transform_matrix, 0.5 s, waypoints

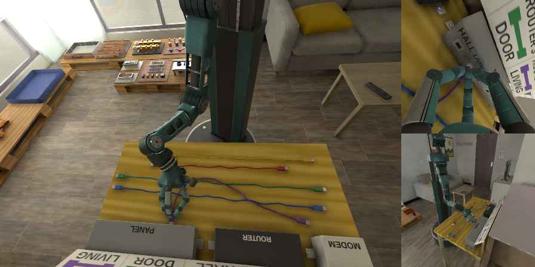R 564 164 45, 73 42 -55, 67 -61 42, 6, tips 0 -16 151, 2 1 150, -13 7 152. Base. Camera 574 367 684, -42 -39 -82, -57 82 -10
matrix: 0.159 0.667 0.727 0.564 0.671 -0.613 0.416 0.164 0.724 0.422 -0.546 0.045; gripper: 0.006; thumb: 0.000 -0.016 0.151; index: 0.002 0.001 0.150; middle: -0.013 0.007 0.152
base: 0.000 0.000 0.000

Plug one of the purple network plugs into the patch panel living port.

matrix: 0.159 0.667 0.728 0.568 0.671 -0.614 0.416 0.167 0.724 0.423 -0.545 0.045; gripper: 0.000; thumb: 0.000 -0.006 0.147; index: 0.002 0.000 0.149; middle: -0.003 -0.002 0.145
base: 0.000 0.000 0.001
